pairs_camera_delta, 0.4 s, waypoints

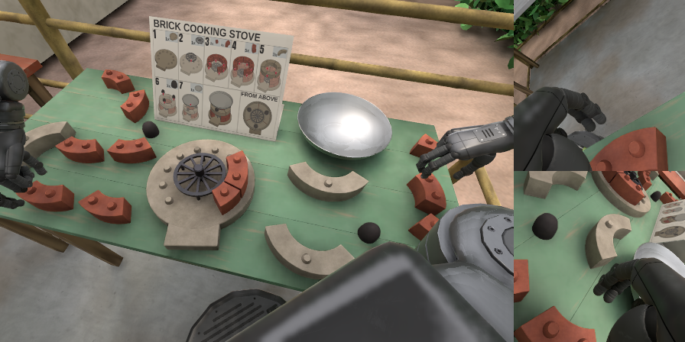R 431 5 546, -4 57 82, -100 -9 1, 64, tips 15 7 125, 23 86 125, 6 86 125, -10 40 66, -21 39 60. L -505 31 516, -3 57 82, 16 -80 57, 64, tips 15 -7 124, 24 -86 126, 7 -86 125, -10 -40 66, -22 -39 60. Base. Head -29 52. Camera 1341, 3 -57 -82

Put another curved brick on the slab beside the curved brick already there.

R: position x=+14 y=+15 z=+14 rotation rx=+0.0 ry=-0.8 rz=-2.2 thumb thumb_x=+0 thumb_y=+0 thumb_z=+0 index index_x=+0 index_y=+0 index_z=+0 middle middle_x=+0 middle_y=+1 middle_z=+0 ring ring_x=+0 ring_y=-1 ring_z=-1 little little_x=+0 little_y=+0 little_z=-1 | L: position x=+0 y=+0 z=+0 rotation rx=+0.0 ry=+0.0 rz=+0.1 grip=+1 thumb thumb_x=+0 thumb_y=+0 thumb_z=+0 middle middle_x=+0 middle_y=+0 middle_z=+0 ring ring_x=+0 ring_y=+0 ring_z=+0 little little_x=+0 little_y=+0 little_z=+0 | base forward=+0 left=+0 turn_left=+0.0 | head pan=+0.7 tilt=-0.1
